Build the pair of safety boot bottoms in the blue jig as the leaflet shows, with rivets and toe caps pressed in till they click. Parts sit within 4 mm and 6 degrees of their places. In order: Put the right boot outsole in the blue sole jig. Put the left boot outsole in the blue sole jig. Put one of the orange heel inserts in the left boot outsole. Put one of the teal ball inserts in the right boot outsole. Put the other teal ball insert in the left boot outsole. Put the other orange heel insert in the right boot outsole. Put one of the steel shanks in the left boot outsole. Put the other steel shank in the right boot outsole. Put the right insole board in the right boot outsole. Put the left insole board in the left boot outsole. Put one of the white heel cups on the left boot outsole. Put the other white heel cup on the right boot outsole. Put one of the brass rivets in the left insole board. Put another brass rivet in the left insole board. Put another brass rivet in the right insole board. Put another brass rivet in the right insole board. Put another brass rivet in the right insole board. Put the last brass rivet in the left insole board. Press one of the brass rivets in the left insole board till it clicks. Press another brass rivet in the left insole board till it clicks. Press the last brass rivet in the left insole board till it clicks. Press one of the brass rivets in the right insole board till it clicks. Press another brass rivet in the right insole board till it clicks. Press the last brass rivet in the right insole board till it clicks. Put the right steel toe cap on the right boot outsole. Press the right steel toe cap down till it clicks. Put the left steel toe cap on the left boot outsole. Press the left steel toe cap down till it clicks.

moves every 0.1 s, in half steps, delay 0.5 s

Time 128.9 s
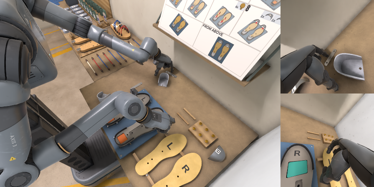C553 R508651316498600500600502494027t518516608i527576609m506544575r487540566e407609270 L523664415495600498407494464061t517506624i528401625m506456575r487459566e417597430

L498498500500502500500t500497500i500502500
L492490497500508500500t500491500i499509500
L483480492500514500500t500489496i499511496
L469466486500524498500t500489492i499510493
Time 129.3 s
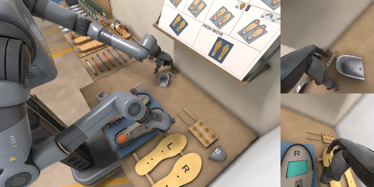C553 R508651316498600500600502494027t518516608i527576609m506544575r487540566e407609270 L523661415494600498407494464061t517506624i528402625m506456575r487459566e417596433

L460456483500534498500t500489486i499511487
L458454481500538498500t500489487i499511487
L458458479500538498500t500489491i499511491
L458468479500536500500t500489496i499510496
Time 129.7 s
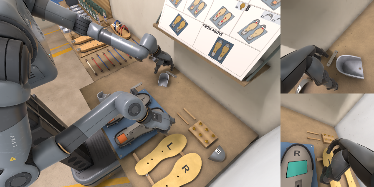C553 R508651316498600500600502494027t518516608i527576609m506544575r487540566e407609270 L523660414494600498406494465059t517504624i528403625m506456575r487459566e416596434

L456478479500538500500t500496499i500503499
L456488479498538500500t500491498i499509497m500500498r500500498
L456498481498538500500t500499500i500503500m500500501r500501500
L456508481498538498500m500500501r500500501
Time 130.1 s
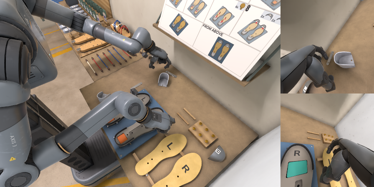C553 R508651316498600500600502494027t518516608i527576609m506544575r487540566e407609270 L516652411495600499401495485034t517489613i527419615m506456575r487459566e409596443

L458518479498536498500t500501501m500500501e479486526
L458528479498536498500t500493498i499508497m500500498r500500499
L458536481500538500500t500499500i500500501m500500499r500501500
L456546481500538500500i500498501m500500501r500500501
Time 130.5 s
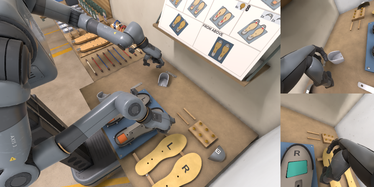C553 R508651316498600500600502494027t518516608i527576609m506544575r487540566e407609270 L505646406497600501401497517018t517477607i526430608m506456574r487459566e402594451

L458546481498534498500m500500501r500500501
L466538484498528500500
L477528489498520500500
L491514495
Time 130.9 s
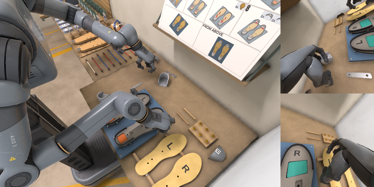C553 R508651316498600500600502494027t518516608i527576609m506544575r487540566e407609270 L497649402499600501409498541015t517476607i526433609m506456575r487460567e397591457

L498504500500502500500
hold
hold
L496504496
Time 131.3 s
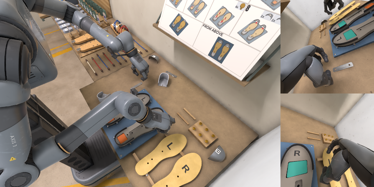C553 R508651316499600500600501494027t518516608i527576609m506544575r487540566e407609270 L487659398500600501424499565014t517475607i526432609m506456575r487460567e395590459

L491512489
L486524482
L484534480
L488536485498500500500
L493532491
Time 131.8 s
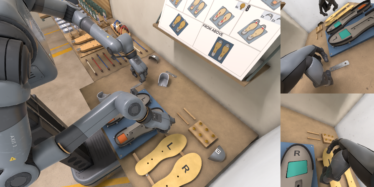C553 R508651316498600500600502494027t518516608i527576609m506544575r487540566e407609270 L486661398500600501427500569015t517475607i526432609m506456575r487460567e395590459

L496526498
L498518500
L500510500
hold
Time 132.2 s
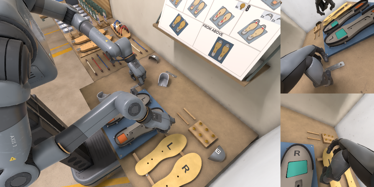C553 R508651316498600500600502494027t518516608i527576609m506544575r487540566e407609270 L484665395500600501427499569015t517475607i526432609m506456575r487460567e394593457

hold
Lt500500501
Lt500497501i500502501
Lt500495500i500504500
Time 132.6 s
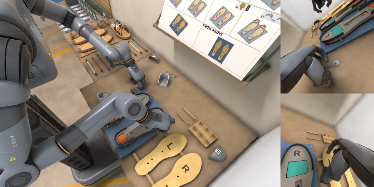C553 R508651316498600500600502494027t518516608i527576609m506544575r487540566e407609270 L482671393500600500427500569015t517475607i526433609m506456575r487460567e393596455

Li500505500
L498502500i500505500
L498502500i500505500
Lt500498500i500505500
Li500504500
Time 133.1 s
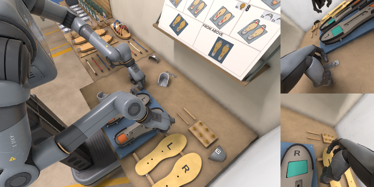C553 R508651316499600500600501494027t518516608i527576609m506544575r487540566e407609270 L482671393500600500427501569013t517474608i526433609m506456575r487460567e393596455

Lt500497500i500504500
L500504502t500502500i500500501
Lt500499499i500502499m500500499r500500499
L500504502t501498499i500503498m500500497r500500497
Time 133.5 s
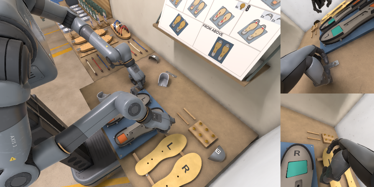C553 R508651316498600500600502494027t518516608i527576609m506544575r487540566e407609270 L482672393500600500427500569006t518470607i525440609m506456575r487460567e393596455

hold
Lt501496500i500503499m500500497r500500497
Lm500500497r500500497
Lm500500497r500500497
L500500500t500497499m500500497r500500497
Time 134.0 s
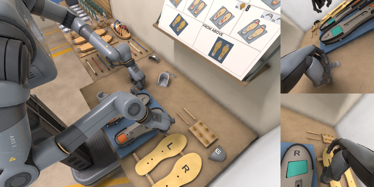C553 R508651316499600500600501494027t518516608i527576609m506544575r487540566e407609270 L482672393500600500427500569004t517470607i525442608m506456574r487460567e393596455

L500492500
L499480494i500504498m500500497r500499498
L493462477
L485450456
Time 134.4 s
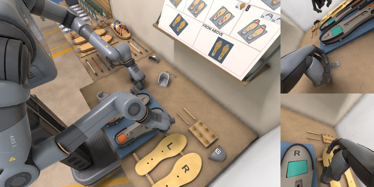C553 R508651316499600500600501494027t518516608i527576609m506544575r487540566e407609270 L482672393500600500427500569004t518469607i525442609m506456571r487460563e393596455

L477450437502502500500t501496499i500504498m500500499r500499499
L474454423
L473462416
L471472414
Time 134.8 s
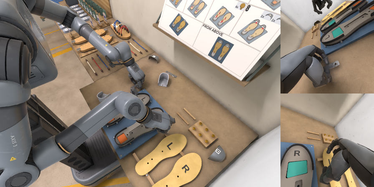C553 R508651316498600500600502494027t518516608i527576609m506544575r487540566e407609270 L482669392500600500427500569003t517469607i525443609m506456567r487459560e393596455

L468484410
L468496410500502500500
L469504416
L474510429
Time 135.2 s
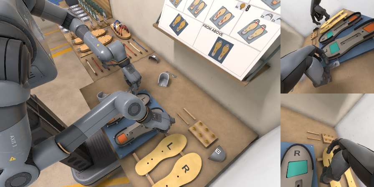C553 R508651316498600500600502494027t518516608i527576609m506544575r487540566e407609270 L477658378500600501428500569003t517469608i525443609m506456566r487458559e393598453

L482510450
L489506469
L494502485
hold
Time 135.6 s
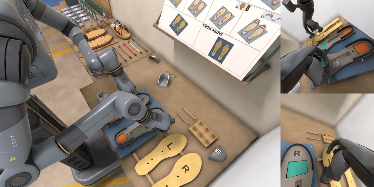C553 R508651316498600500600502494027t518516608i527576609m506544575r487540566e407609270 L470656358500600501428499570003t517469608i525443609m506456566r487458558e394604444

hold
L502508500500502500500
L504518496500504498500
L504526496
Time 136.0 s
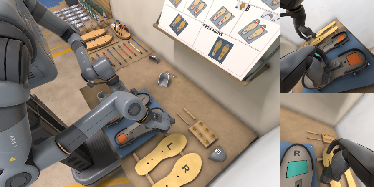C553 R508651316498600500600502494027t518516608i527576609m506544575r487540566e407609270 L466657348500600501428499570003t517469608i525443609m506456566r487458558e395608437

L502528496498502500500
L500522498
L500512500
hold
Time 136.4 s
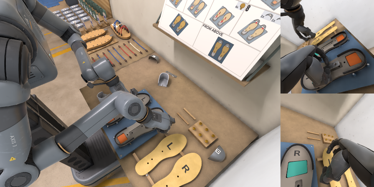C553 R508651316499600500600501494027t518516608i527576609m506544575r487540566e407609270 L467659348500600501429499570003t517469608i525443609m506456566r487458558e395609436

hold
hold
L500500500500498500500
hold
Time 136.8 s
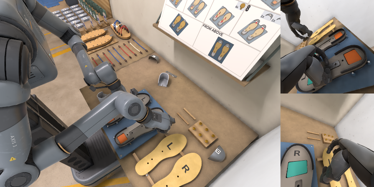C553 R508651316498600500600502494027t518516608i527576609m506544575r487540566e407609270 L467664348501600500430500571003t517469608i525443609m506456566r487458558e395609435

L500500500500498500500
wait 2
Lt500498499i500502499
Lt499500500i500501500
Lt500501500i500499500
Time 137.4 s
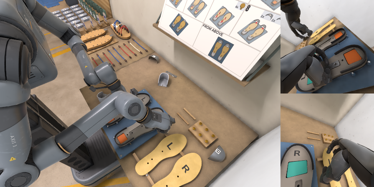C553 R508651316498600500600502494027t518516608i527576609m506544575r487540566e407609270 L467664348501600500429500571003t517469608i525443609m506456566r487458558e394610435

Lt500502500i500498500
Lt500503500i500497500
Lt500504500i500496500
Lt500505500i501493500m500500503r500501503
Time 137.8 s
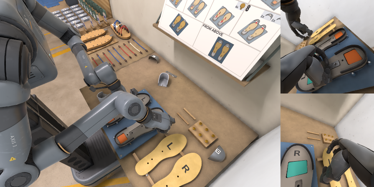C553 R508651316498600500600502494027t518516608i527576609m506544575r487540566e407609270 L467664348501600500429500570003t517469608i525443609m506456566r487458558e394610434

Lt500503500m500500506r500501505
Lt500501500m500500506r500501506
Lt500499500m500500506r500501505
hold
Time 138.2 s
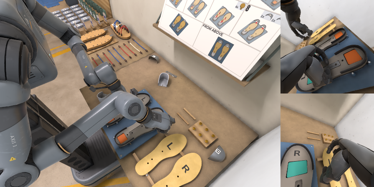C553 R508651316498600500600502494027t518516608i527576609m506544575r487540566e407609270 L467664348501600500429500570007t517471607i525441609m506456566r487458558e394610434

Lr500500502
Lm500500501
hold
hold
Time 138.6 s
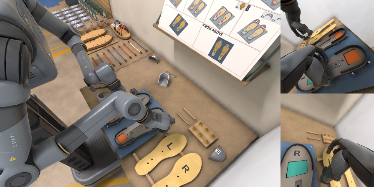C553 R508651316498600500600502494027t518516608i527576609m506544575r487540566e407609270 L467664348501600500429500570013t517475607i526434609m506456571r487459563e394610435

Lt500495500i500505500
hold
Li499505500
Li499505500
Lt500499500i500505500
Lt500499500i500505500
Lt500497500i500505500
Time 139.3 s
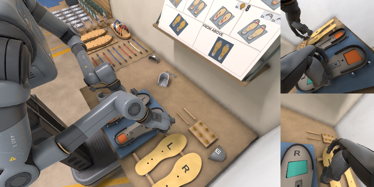C553 R508651316498600500600502494027t518516608i527576609m506544575r487540566e407609270 L467664348501600500429500570012t517474607i526434609m506456575r487460567e394610435

Lt500496500i500505500
Lt500496500i500505500
Lt500496500
Lt500496500
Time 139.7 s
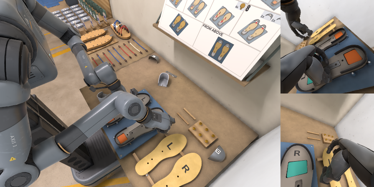C553 R508651316498600500600502494027t518516608i527576609m506544575r487540566e407609270 L467664348501600500429500570003t517469607i525442609m506456575r487460567e394610435

Lt500496500
Lt500495500
Lt500500499
Lt501498498i500503498m500500499r500500499
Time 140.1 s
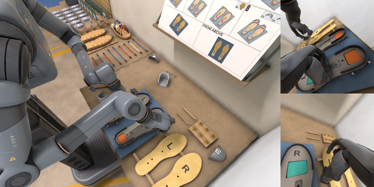C553 R508651316498600500600502494027t518516608i527576609m506544575r487540566e407609270 L467664348501600500429500570000t517465608i524448609m506456575r487460567e394610435

L500502500m500500497r500500497
hold
Lt500498499i500502499m500500497r500500497
L502500498500502500500m500500497r500500498
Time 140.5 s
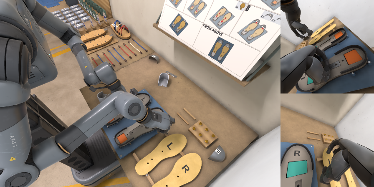C553 R508651316498600500600502494027t518516608i527576609m506544575r487540566e407609270 L467664348501600500429500570000t517461608i524449609m506456575r487460567e394610435

L504500498r500499498
L502500500500502500500
hold
hold
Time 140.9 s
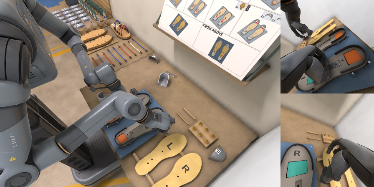C553 R508651316498600500600502494027t518516608i527576609m506544575r487540566e407609270 L467664348501600500429500570000t517461607i524450608m506456572r487460564e394610434

Lt501499500i500500499
Lt500505501i500493501m500500502r500501502
Lt500510502i501486501m500500505r500501504
Lt500512501i501485501m500500505r500501505
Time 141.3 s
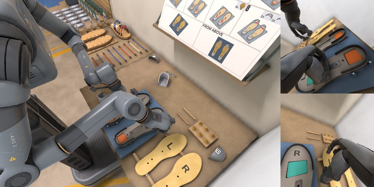C553 R508651316498600500600502494027t518516608i527576609m506544575r487540566e407609270 L468664347501600500430500571000t517461607i524450608m506456569r487459562e395609434

Lt500511501i501488500
Lt500508500i501492499
Lt500506500
Li500501500
hold
Lt500501500
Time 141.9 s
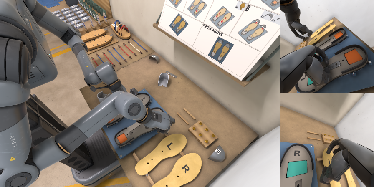C553 R508651316499600500600502494027t518516608i527576609m506544575r487540566e407609270 L468664347501600500430500571005t517468608i525438609m506456574r487460565e395609435

hold
Lt500499500i500501500
Lt500497499i500503499m500500498r500500498
L500494500t501496499m500500497r500500497
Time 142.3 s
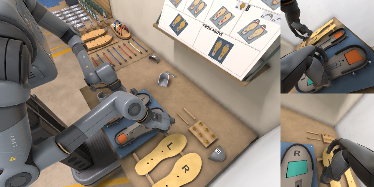C553 R508651316498600500600502494027t518516608i527576609m506544575r487540566e407609270 L468664347501600500430500571016t517476607i526431608m506456575r487460567e395609435

L500482500t500496499i500503499m500500497
L490474499504500502500t500499501i500498501m500500502r500500502
L474474495509500507500
L476484495507500507500r500500502
hold
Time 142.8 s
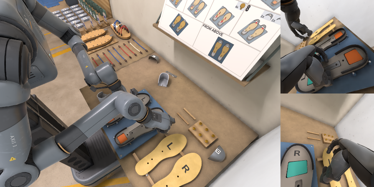C553 R508651316498600500600502494027t518516608i527576609m506544575r487540566e407609270 L468664347501600500430500571014t517476607i526434608m506456574r487460567e395609435

hold
hold
L498502500
L492502499502500502500
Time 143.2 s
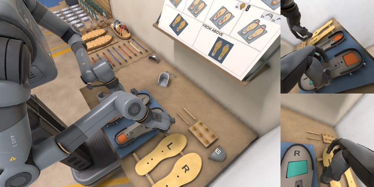C553 R508651316498600500600502494027t518516608i527576609m506544575r487540566e407609270 L464659347498600504430495571011t517473607i526434609m506456574r487460567e396609435

L490504499504500504500
L490504499506500505500
L490506499
L490504499504500502500
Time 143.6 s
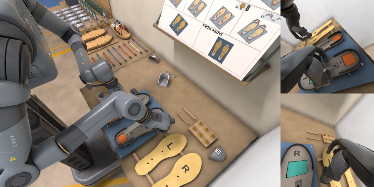C553 R508651316498600500600502494027t518516608i527576609m506544575r487540566e407609270 L464659347497600505430495571012t517473608i526434609m506456575r487460567e396609435

L490504499504500504500
L490504499504500504500
L492504499504500504500
L490504497504500502500
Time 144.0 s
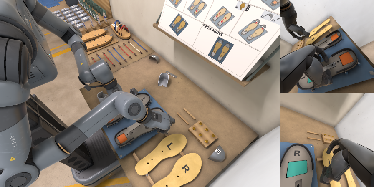C553 R508651316499600500600501494027t518516608i527576609m506544575r487540566e407609270 L462660347494600507430491571012t517473608i526434609m506456575r487460567e396609434

L490504497504500502500
L490504499504500504500
L490506501504500504500
L490506499504500504500
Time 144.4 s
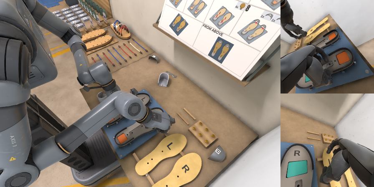C553 R508651316498600500600502494027t518516608i527576609m506544575r487540566e407609270 L460661347492599510430487571012t517473608i526434609m506456575r487460567e396609434

L490504499504500504500
L492504499504500502500
L494502499
hold
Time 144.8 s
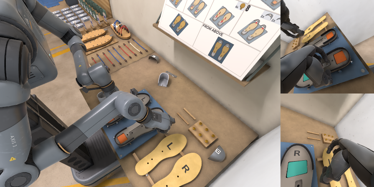C553 R508651316498600500600502494027t518516608i527576609m506544575r487540566e407609270 L457662346489599512431484570012t517473608i526434609m506456575r487460567e397609433

hold
L500494500
L502486498
L513480495
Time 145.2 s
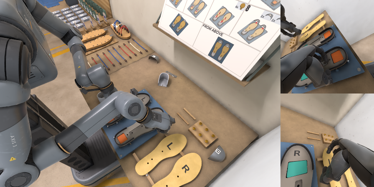C553 R508651316498600500600502494027t518516608i527576609m506544575r487540566e407609270 L455663346487598515431480570012t517473608i526434609m506456575r487460567e397610432

L523478493
L523484491
L517492492
L508496497
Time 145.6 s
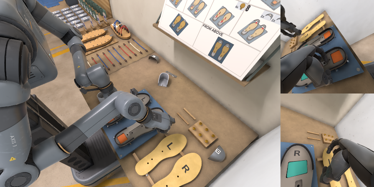C553 R508651316498600500600502494027t518516608i527576609m506544575r487540566e407609270 L455662346487598515431480570012t517473608i526434609m506456575r487460567e397610432

hold
hold
L500500500
R500498500t500498501i500503501
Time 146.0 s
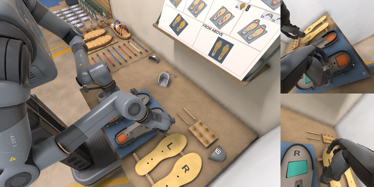C553 R508651316498600500600502494027t518516608i527576609m506544575r487540566e407609270 L459658345487598515431480570012t517473608i526434609m506456575r487460567e400609430

R502488502t500492508i501508508
R503478508500496500500t500489514i501512514
R510474533500484500500t499490512
R520478559500474502500
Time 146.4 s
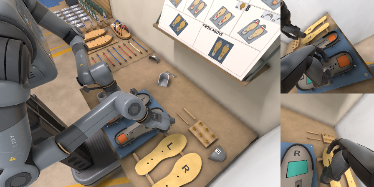C553 R508651316499600500600501494027t518516608i527576609m506544575r487540566e407609270 L460658344487598515431480570012t517473608i526434609m506456575r487460567e401609430

R524488571500468502500
R528496578500464502500
R527502582500464502500
R527504582500464502500
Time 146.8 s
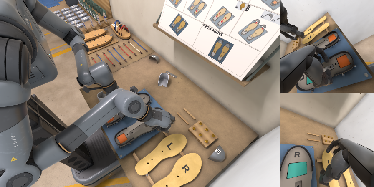C553 R508648318499600500600501497042t517507619i527587621m506544575r487540566e408609270 L460658344487598515431480570012t517473608i526434609m506456575r487460567e401609430

R527508580500464502500
R527510580500464502500
R527514582500464502500
R527520580500464500500
